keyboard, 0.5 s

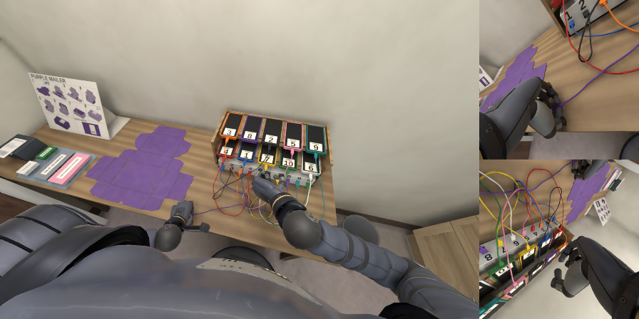R 104 456 261, 34 27 90, -89 41 21, 6, tips 17 31 107, 18 62 108, 6 44 74, -10 40 66, -21 39 60. L -204 695 198, 0 100 6, 12 6 -99, 1, tips 17 -34 105, 19 -58 108, 6 -44 67, -10 -40 59, -21 -40 53. Base. Head 14 55. Camera 691, 0 82 57, 100 0 0

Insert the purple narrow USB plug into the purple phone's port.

L> r20 x1 middle 0 -1 -1 ring -1 -2 -2
